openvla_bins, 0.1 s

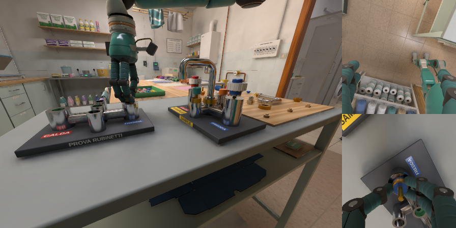R -116 -51 336, -1 95 32, -11 31 -94, 16, tips 0 -17 145, 12 16 146, -12 16 146. L -421 -43 -198, 0 94 34, 79 -21 58, 126, tips 0 75 145, 12 -74 147, -12 -74 147. Base. Head -38 20. Camera 1008, 0 -94 -34

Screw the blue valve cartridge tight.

128 128 129 127 171 143 0 128 128 128 128 128 128 128 128 128 128 128 128 128 128 128 255 128 128 128 128 128 128 128 128 128 128 128 128 128 128
